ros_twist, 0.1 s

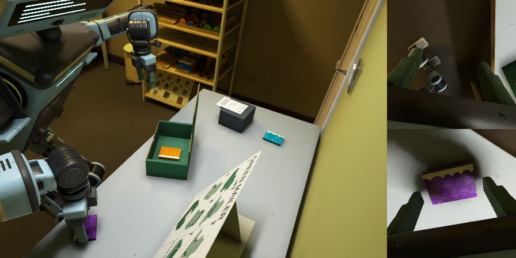R 359 -379 36, 0 0 -100, -35 94 0, 86. L 369 215 141, 9 1 -100, 72 -69 6, 80. Base. Camera 660 -774 705, -6 79 -62, 99 14 7

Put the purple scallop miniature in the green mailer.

right_twist: {linear: {x: 0.004, y: 0.006, z: -0.059}, angular: {x: 0.00, y: 0.00, z: 0.00}}
right_gripper: {position: 0.086}
left_twist: {linear: {x: 0.000, y: 0.000, z: 0.000}, angular: {x: 0.00, y: 0.00, z: 0.00}}
left_gripper: {position: 0.080}
cmd_vel: {linear: {x: 0.000, y: 0.000}, angular: {z: 0.00}}
